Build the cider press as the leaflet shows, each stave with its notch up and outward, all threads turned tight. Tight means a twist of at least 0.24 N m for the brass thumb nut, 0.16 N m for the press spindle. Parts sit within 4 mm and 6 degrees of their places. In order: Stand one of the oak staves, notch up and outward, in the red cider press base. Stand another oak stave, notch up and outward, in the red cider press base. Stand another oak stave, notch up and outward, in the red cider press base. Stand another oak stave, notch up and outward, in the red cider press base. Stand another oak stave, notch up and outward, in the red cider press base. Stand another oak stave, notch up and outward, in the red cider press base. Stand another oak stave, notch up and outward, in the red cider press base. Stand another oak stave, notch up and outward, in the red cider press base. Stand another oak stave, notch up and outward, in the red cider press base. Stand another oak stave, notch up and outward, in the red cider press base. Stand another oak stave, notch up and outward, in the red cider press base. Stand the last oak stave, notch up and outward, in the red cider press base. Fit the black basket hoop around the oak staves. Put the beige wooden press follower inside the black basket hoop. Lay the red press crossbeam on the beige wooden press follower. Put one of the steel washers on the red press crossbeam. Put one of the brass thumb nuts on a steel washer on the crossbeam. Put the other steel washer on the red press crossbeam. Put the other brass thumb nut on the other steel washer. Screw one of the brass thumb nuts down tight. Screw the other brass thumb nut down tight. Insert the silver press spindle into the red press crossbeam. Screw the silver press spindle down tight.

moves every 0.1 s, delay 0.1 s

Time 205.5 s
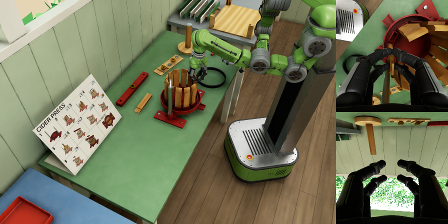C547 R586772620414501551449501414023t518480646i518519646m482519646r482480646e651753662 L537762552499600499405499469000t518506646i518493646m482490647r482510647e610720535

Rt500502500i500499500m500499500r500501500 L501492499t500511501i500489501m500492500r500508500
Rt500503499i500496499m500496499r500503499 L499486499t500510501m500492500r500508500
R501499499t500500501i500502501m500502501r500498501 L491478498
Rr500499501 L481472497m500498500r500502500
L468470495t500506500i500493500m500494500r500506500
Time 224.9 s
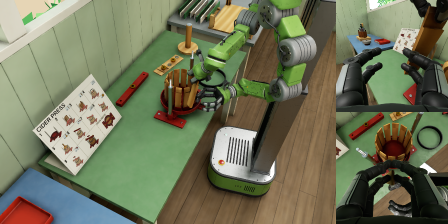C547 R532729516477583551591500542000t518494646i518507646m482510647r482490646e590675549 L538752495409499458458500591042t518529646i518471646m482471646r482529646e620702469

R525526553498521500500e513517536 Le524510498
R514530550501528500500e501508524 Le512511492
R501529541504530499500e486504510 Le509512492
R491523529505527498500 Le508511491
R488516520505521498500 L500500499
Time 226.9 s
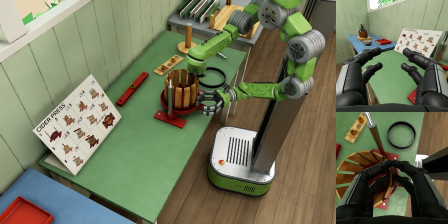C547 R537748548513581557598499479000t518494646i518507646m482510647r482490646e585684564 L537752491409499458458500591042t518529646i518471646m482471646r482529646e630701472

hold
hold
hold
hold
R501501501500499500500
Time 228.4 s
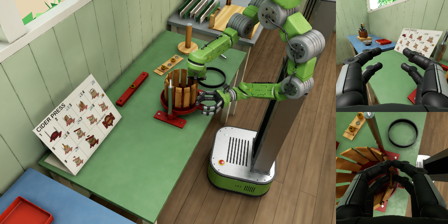C547 R537753548512581558598499481000t518494646i518507646m482510647r482490646e585688563 L537752491409499458458500591042t518529646i518471646m482471646r482529646e630701472

hold
R501499500500499500500
R501500500
R501502501
R501505501
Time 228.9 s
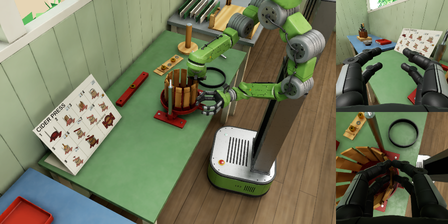C547 R537753548512581558598499482000t518494646i518507646m482510647r482490646e585688563 L537752491409499458458500591042t518529646i518471646m482471646r482529646e630701472

R501509501
R501511501
R501509501t500499500i500500499m500498499r500502499
Rt500493500i500507500m500504499r500496499
Rt500489501i500511501m500508500r500493500
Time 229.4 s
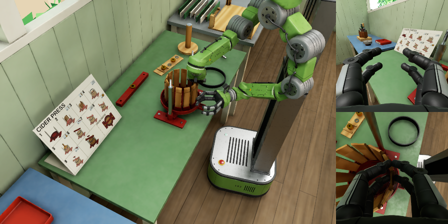C547 R537758548512581558598499482000t518493646i518507646m482510647r482489647e585691563 L537752491409499458458500591042t518529646i518471646m482471646r482529646e630701472

R501496501t500490500i500511501m500508500r500492500
R502489502500499500500
R505484505500496500500t500498500i500503500m500502500r500498500
R516486514500487500500t500497500i500503500m500503500r500497500
R526491523500477499500i500503500
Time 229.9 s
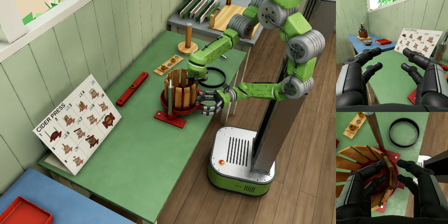C547 R537754549510581558599499484020t518482646i518518647m482518646r482481646e587689564 L537752491409499458458500591042t518529646i518471646m482471646r482529646e630701472

R530504530498471497500e549511539 Le501501500
R529518533496469494500
R527530535493469492500
R521541538486472492500
R515548540481476491500
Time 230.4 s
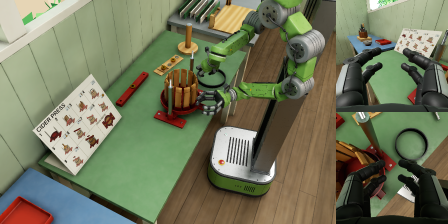C547 R551759564488585551593493535026t518479646i518521647m482521646r482479646e612697587 L538752491409499458458500591042t518529646i518471646m482471646r482529646e630701472

R512551542479480491500
R509552541480482491500
R504552539482480490500
R499547534485479490500
R496535524489482491500
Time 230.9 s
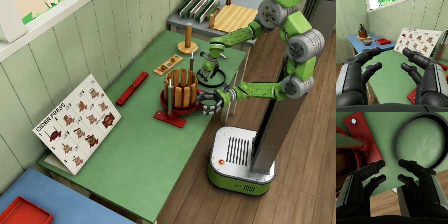C547 R556787584492599512571497571026t518479646i518521647m482521646r482479646e631707604 L538752491409499458458500591042t518529646i518471646m482471646r482529646e630701472

R496522515493488494500
R498509507497494497500
R500502503
hold
hold
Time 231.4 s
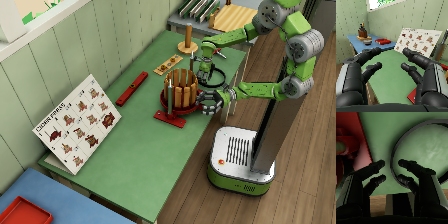C547 R555797591501600500556500583026t518479646i518521647m482521646r482479646e626709603 L537752491409499458458500591042t518529646i518471646m482471646r482529646e630701472

R501505500
R501512500
R500517500500501500500
R499518501500501501500t500502500i500497500m500498500r500502500
R501515501t500504500i500495500m500495500r500504500
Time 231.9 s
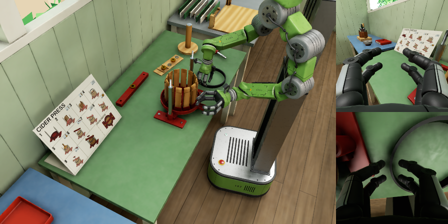C547 R555802591500600500556500583026t518479646i518521647m482521646r482479646e625710602 L538752491409499458458500591042t518529646i518471646m482471646r482529646e630701472

R501509501i500495500r500504500
Rt500504500i500495500m500495500r500504500
R501501500t500504500i500495500m500495500r500504500
Rt500504500i500495500m500495500r500504500
Rt500504500i500494500m500495500r500504500
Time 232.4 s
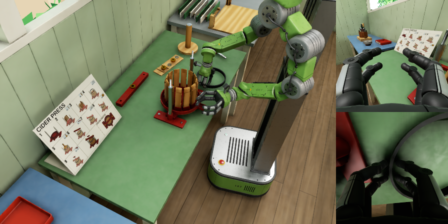C547 R555806591500600500557500582014t518485646i518515647m482515646r482484646e624711602 L538752491409499458458500591042t518529646i518471646m482471646r482529646e630701472

Rt500504500i500494500m500495500r500504500
Rt500504500i500494500m500495500r500504500
Rt500499500i500494500m500495500r500505500
Rt500499500i500499499m500500499r500505500
Rt500501500i500498499m500498499r500501500
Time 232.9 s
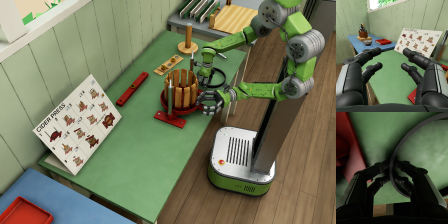C547 R555806591500600500556500583003t518489647i518508648m482509647r482490647e624711602 L538752491409499458458500591042t518529646i518471646m482471646r482529646e630701472

Rt500514495i500481490m500481491r500517492
Rt500525487i500465478m500466479r500533479
Rt500532479i500456465m500457467r500542467
R499500500i500458466r500541468
Rt500530480
R499499500m500459468r500540469
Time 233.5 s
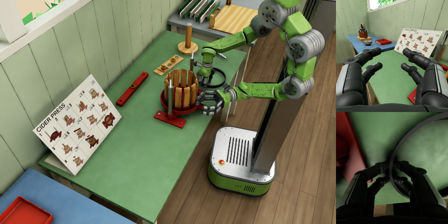C547 R555807591500600500556500583000t519491646i518506646m482507646r482492646e624711602 L538752491409499458458500591042t518529646i518471646m482471646r482529646e630701472

hold
hold
hold
R501493500
R501486500
R500478500
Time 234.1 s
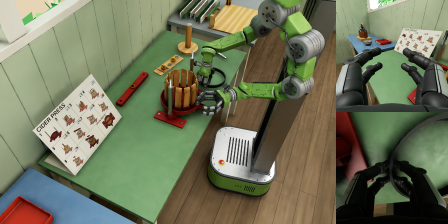C547 R555805591500600500556500583000t519491646i518506646m482507646r482492646e624711602 L538752491409499458458500591042t518529646i518471646m482471646r482529646e630701472

R500472500
R500470500
R500471500
R500475500t499528482i500457465m500457466r500539471
R500482500
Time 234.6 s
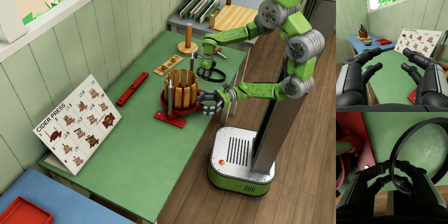C547 R555791591499600499557501582000t519493644i518507647m482508647r482493645e628708603 L538752491409499458458500591042t518529646i518471646m482471646r482529646e630701472

R500490501t500526483i500456464m500456464
R500496501
hold
hold
Rt499526484m500455463r500539472
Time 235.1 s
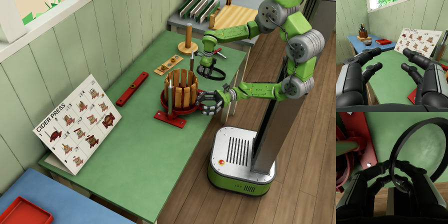C547 R555788591499600499557501582000t519493644i518507647m482508647r482493645e629706603 L538752491409499458458500591042t518529646i518471646m482471646r482529646e630701472

hold
R501499500
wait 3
R500490498501507500500 L495494506502496497500t500496500i500505500m500504500r500496500
R499480494501516501500i500455463 L488487514506491493500e491506507
R498468490500527503500e505491501 L479476524511484486500t500496500i500505500m500504500r500496500e490514518
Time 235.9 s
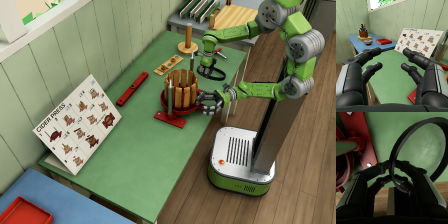C547 R555787590499600499560502580000t518493644i518507647m482509647r482493645e630706603 L537751492410501456456500590041t518528646i518471646m482471646r482528646e629701472

R498460487498536503500t500526485m500455462 L470465530514479478500t500500501i500501500m500501500r500499500e486521537
R499460487497542503500 L464456532517480471500t500496499i500506499m500506499r500494499e475520556
R500466486495545503500 L461455532518485467500t500498500i500501500m500501500r500499500
R500471484493547502500i500455462r500538473 L459465536516491468500i500503500m500503500r500497500
R501477481492548501500t500525485m500455461 L457478541514497470500t500495499i500507498m500507498r500493498
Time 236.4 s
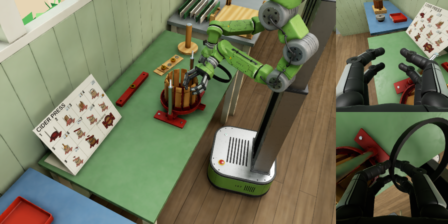C547 R554768583490599497596511526000t519493645i518507647m482508647r482493645e635703605 L521734506439549437430503571029t518523646i518478646m482477646r482523646e617709495

R500481478491547500500 L458493544512501473500t500499500i500502500m500501500r500499500
R498482477489545499500 L459505544512503476500t500501501i500498501m500499501r500502501
R496481479487544498500 L460518537517507476500
R495480483486544496500e493499497 L461529528523510475500
R493479488485545495500 L464539515527512476500m500499500
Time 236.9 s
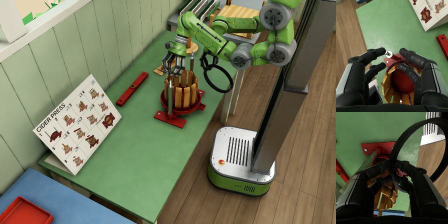C547 R553758572482598491581509442000t519493645i518507647m482508647r482493645e635705606 L499733529473585455437519575028t518523647i518479647m482478646r482522646e580701520

R491480493485546494500 L468543505529513480500i500499500
R489482497486545494500 L477537500524510487500
R489486500487543495500 L487526499516506493500
R489491500487543495500 L497514499508503498500
R490496497487544495500i500455461m500455460r500537474 L502506500503501500500
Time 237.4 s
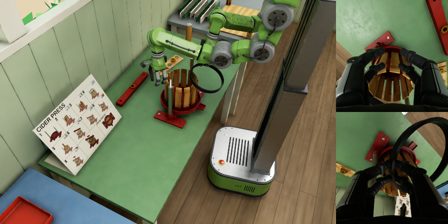C547 R546749569479596483511485402000t519493645i518507647m482508647r482492645e632706604 L484751534500600498455502589030t518523647i518477647m482477646r482523647e559699518

R489500493487545496500
R489504489488545496500
R489506486489542497500
R490507485490537498500e494504497
R493506488492528499500
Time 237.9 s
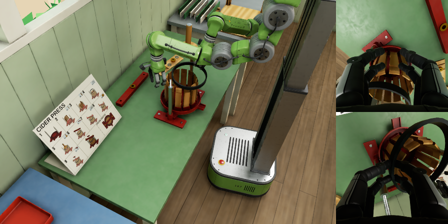C547 R540750564472595484436469429000t519493645i518507647m482508647r482492645e627711602 L484753535500600500456499590030t518523647i518477647m482477646r482523647e559699517

R496504491494520500500t499524486m500454459r500537475
R498501494496513501500
R500500497497508502500
hold
R501498499
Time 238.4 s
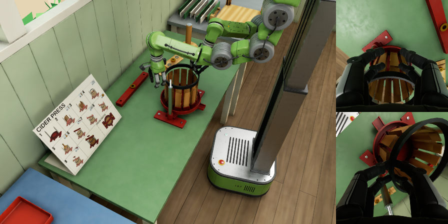C547 R537754560469594487415466459000t518493645i518507647m482508647r482492645e624712601 L484753534500600500456499590030t518523647i518477647m482477646r482523647e559699517

R501498500499500502500
Ri500455460
R501498500499500502500
hold
R502497500 L502499500
L504499501
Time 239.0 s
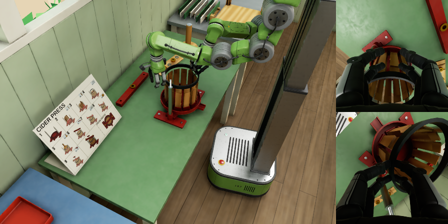C547 R537754560468594486415465460000t518493645i518507647m482508647r482492645e625712601 L484753534500600500456499590030t518523647i518477647m482477646r482523647e559699517

R502497500499500502500 L507499502
R501497500499500503500 L510499503499501500500
R502496500 L511498504
R502496500t500524487i500454459m500454458r501537476 L512499505
R500497500 L512499505
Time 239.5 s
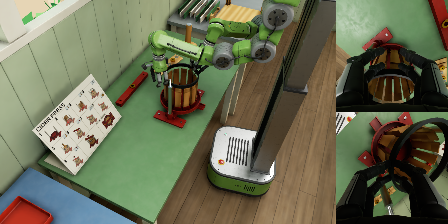C547 R537753559467593486416464460000t518493645i518507647m482508647r482492645e625712602 L487753536500600500457500590030t518523647i518477647m482477646r482523647e562700518

R497498499500500502500 L510499504
R495499497500500501500t499519491i500462472m500462471r500529484 L509499504
R493497496t500507497i500486493m500485493r500511496 L509501504
R492495497t500501499i500502500m500502500r500501499 L509502504
R491494497t500502499i500504501m500504501r500502499 Lr500499500
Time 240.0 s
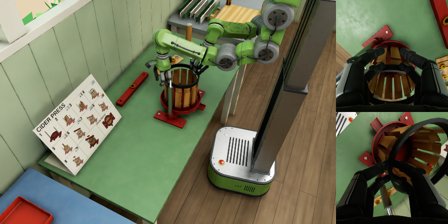C547 R536754559468594487415466460000t519488647i518504647m482505646r482489647e624712601 L490752537498600499457500590030t518523647i518477647m482477646r482524647e565701518

R492494497t500505497i500506501m500507501r500505497
R493494497t500507497i500506501m500506501r500507497 Lr500498499
R493495497t500507496i500508500m500509500r500506496 L507501503m500499500
R493495497t499502496i500514500m500513500r500502496
R493495497t499502496i500513500m500512500r500503496
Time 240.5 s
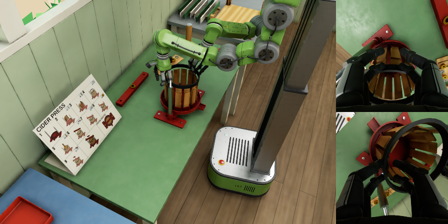C547 R534753558468594486415465460019t519475649i518510647m482511647r482475649e622712600 L491753537498600499457500590030t518523647i518477647m482477646r482524647e566702518

R493495497500500501500t499505496r500506496
R494496497501500500500
R494497497502500496500t500515496i500482494m500483494r500520494 Lr500498500
R493499498504500490500t500528491i500464483m500465484r500538486
R492499497506500486500t500539484i500454471m500455472r500551474
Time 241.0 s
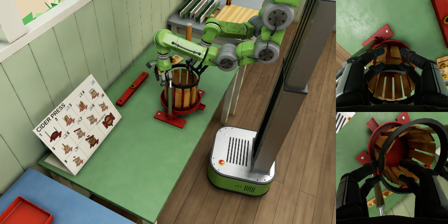C547 R533753557471595488414469459037t518467647i518520646m482520646r482468647e618711598 L491753537499600499457500590030t518523647i518477647m482477646r482523647e566702518

R491498497507500484500i500469479m500469480
R490496496506500486500t500528488i500488494m500488494r500540480 Lm500501500r500498499
R492495496505500490500t500522492i500496500m500496500r500532487
Rt500516496i500503505m500504505r500523493
R494494498500500500500t500511498i500510507m500511507r500516496
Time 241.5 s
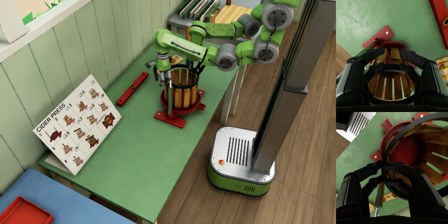C547 R532755557499600499409498457000t519476645i518492635m482492634r482476646e602704591 L490753537498600499457500590030t518523647i518477647m482477647r482523647e565701518

Rt500508498i500513507m500514507r500512497
Rt500507499i500513506m500513506r500509498
Rt500506498i500511504m500511504r500508498 Lr500497499
R495495499500500501500t499507498i500508503m500508503r500509498 L507503504502500497500
R496496499501500499500i500506502m500506502r500510498 L507504504502500496500m500501500
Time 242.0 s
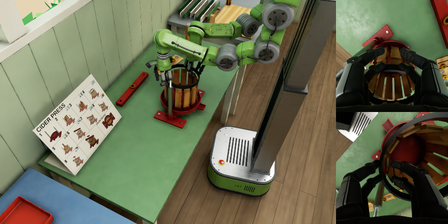C547 R532754557500600499409500458022t519469648i518506644m482507643r482469648e601703590 L491753537498600499457500590030t518523647i518477647m482477647r482523647e566702518

R497496500501500498500t500514497i500499499m500499500r500517496 L507505504502500496500
R498496501501500498500t500522494i500487493m500486494r500529491 L507506504502500495500
R498498501501500498500t500533488i500473484m500472484r500543482 L507507504
R497500500t500539483i500468478m500468478r500551474 L507507505502501497500
R495502499t500530488i500484490m500484490r500540481 L509509505m500502500
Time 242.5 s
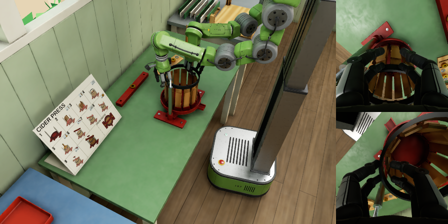C547 R532755557505600502410505458011t519472647i518499639m482499639r482473647e599702589 L491755537503600500457501590030t518523647i518477647m482477647r482523647e564701518

R494502498t500521493i500500502m500500502r500529489 L510511505
R494502498t499515496i500507506m500507506r500521494 L510511505r500496499
R494503498t499511497i500511507m500511507r500515496 L510511506
R494505498t500508498i500513506m500513506r500511497 L510512505501500497500
R494507499t500507498i500511505m500512505r500510498 L510513505r500496499
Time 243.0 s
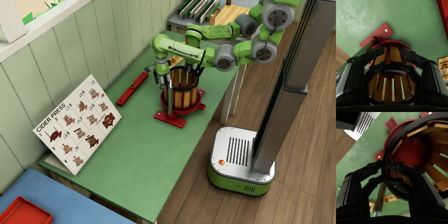C547 R533758557505600502410506458006t519474646i518496639m482496639r482475646e599703589 L490759538503600501457500590030t518523647i518477647m482477647r482523647e563702518

R495510500t500507498i500512506m500513506r500510498 L510515505
R496512501t500509498i500514508m500515508r500511498 L508514505
R498514501i500513508m500514508 L509514504m500502499
R498515502t500516496i500509507m500510507r500520495 L508512504m500503499
Rt499525493i500502504m500502504r500532491
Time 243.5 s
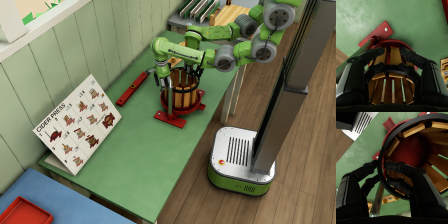C547 R531759557504600502409504458014t519466648i518495636m482496636r482466648e598704589 L491763538504600501457500590030t518523647i518477647m482476647r482522646e563703518

Rt499534488i500492498m500493498r500544482
R498512502500499500500t500535487i500493498m500492498r500546480
Rt500529490i500501503m500500503r500538485 Lm500504500
Rt500518495i500512510m500512510r500525492 Lm500505500r500498501
Rt500512497i500518513m500519513r500516495
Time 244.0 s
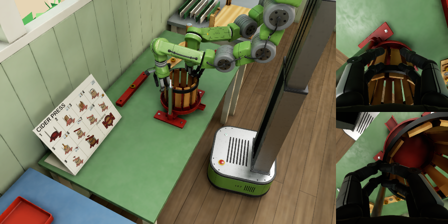C547 R532761557506600502410506457000t519476646i518484629m482484629r482477646e598704589 L490763537503600501457501590030t518523647i518477647m482475646r482522646e562703518

Rt500507498i500522514m500524515r500511497
Rt500506498i500524514m500525515r500508498 L512507506m500506499
R496506500t500510497i500519513m500521514r500514497 L511506506
R497506501t500523492i500507506m500509508r500530489 L509505505m500506499r500499500
R498505502t499535485i500494497m500495499r500546477 L507504505
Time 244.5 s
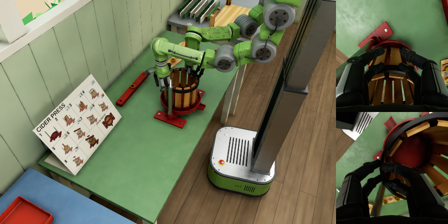C547 R532760557505600502410505457002t519470648i518488632m482488632r482471647e598704589 L491763538504600501457501590030t518523647i518477647m482476647r482522647e563703518

R501505503t499539481i500488492m500489493r500551471 L504503503m500506499
R503503504t499534484i500490494m500493496r500545475 L502502502
R505500505t500525489i500495499m500503503r500534483 L499497501m500507499
R506495505t500516494i500500503m500513510r500523491 L497491500
R506486503t500506498i500504504m500518512r500512495 L496482499
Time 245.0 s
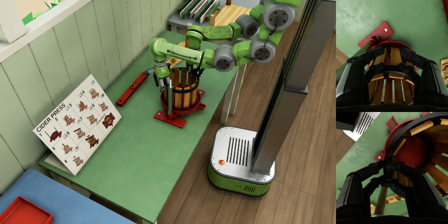C547 R534759559504600501409504458000t518480645i518496636m482484630r482481646e601705590 L490763538505600502457501590030t518523647i518477647m482477647r482522647e561703518

R505478502t500499500i500504502m500519513r500506497 L498476499m500503499r500501500
R504479501t500497501i500512504m500523512r500504498 L500478499m500497500
R503486501t500493503i500523506m500524508r500492502 L501484499m500495501
R502493500t500494502m500519504r500490503 L502492500m500495501
Rt500495502
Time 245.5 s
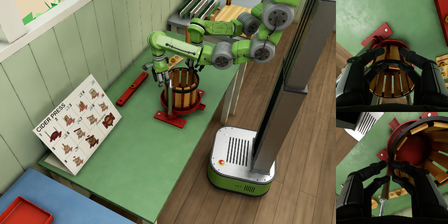C547 R535751560504600502410504457011t518482645i518509644m482511644r482486644e602702591 L489753537505600502457501590030t518523647i518477647m482480646r482523647e560699518

R501500501r500496501
hold
hold
R501499500
hold
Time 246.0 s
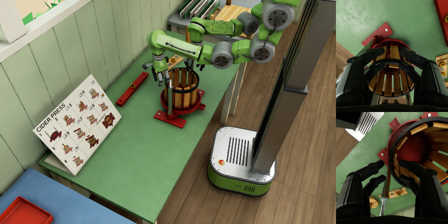C547 R535750560504600502410505457029t518477647i518522646m482523647r482478646e602701591 L489753537506600502457501590030t518523647i518477647m482477647r482523647e560699518

hold
L501499500
hold
hold
hold
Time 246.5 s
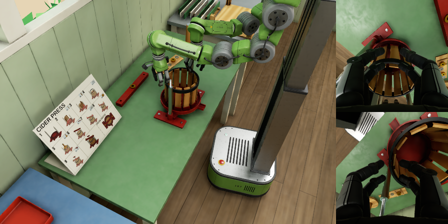C547 R535750560504600502410505457029t518477647i518522646m482523647r482478646e601701591 L489753537506600502457501590030t518523647i518477647m482477647r482523647e560699518

hold
hold
hold
R498492500500495500500t500503499i500497499m500497499r500503499
R494483499499488501500t500510497i500487496m500487496r500513496
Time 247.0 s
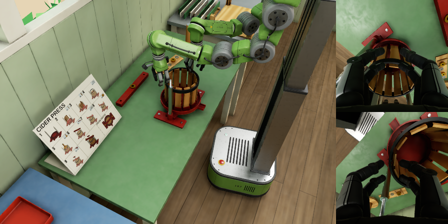C547 R535750560504600502410505457029t518477647i518522646m482523647r482478646e601701591 L489753537506600502457501590030t518523647i518477647m482477647r482523647e560699518

R488476499499477501500t500503499i500496499m500496499r500504499
R482474500499468501500t500509497i500487496m500486496r500513496
R479484504498462501500t500495502i500506503m500505503r500494503
R478498509498459501500
R480515514499462501500i500509503m500509503r500491503
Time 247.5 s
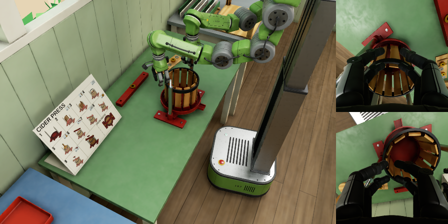C547 R527740560502600501439502421011t518485644i518512644m482512644r482488644e595694589 L489753537506600502457501590030t518523647i518477647m482477647r482523647e560699518

R484526516499468502500
R491527514499478502500
R496520509499487501500
R499514504
R501510501
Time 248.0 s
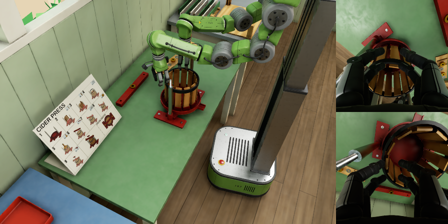C547 R519751566501600500485500401026t518479647i518521647m482521647r482479647e592696591 L489753537506600502457501590030t518523647i518477647m482477647r482523647e560699518

R502509500
R502511500
R501512501
R501509501
R501503501
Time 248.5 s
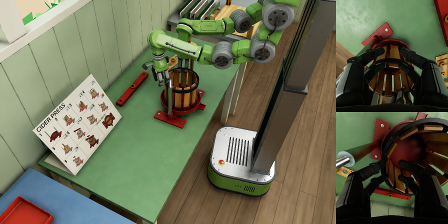C547 R519757566501600500486500401026t518479647i518521647m482521647r482479647e592698591 L489753537506600502457501590030t518523647i518477647m482477647r482523647e560699518

R501498500
R501494500e500494500 Le499501500
R501490500
hold
R502497501
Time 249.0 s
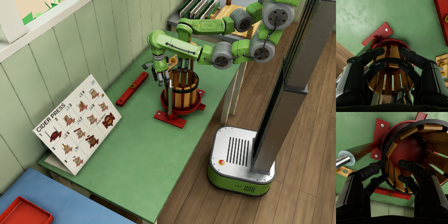C547 R519755566500600500486500401026t519479647i518521647m482521647r482479647e592697591 L489753537506600502457501590030t518523647i518477647m482477647r482523647e560699518

hold
hold
hold
hold
R501499500
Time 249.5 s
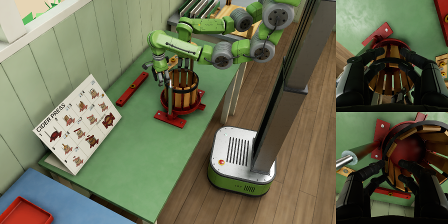C547 R519755567500600500486500401026t519479647i518521647m482521647r482479647e592697591 L489753537506600502457501590030t518523647i518477647m482477647r482523647e560699518

hold
hold
hold
hold
hold
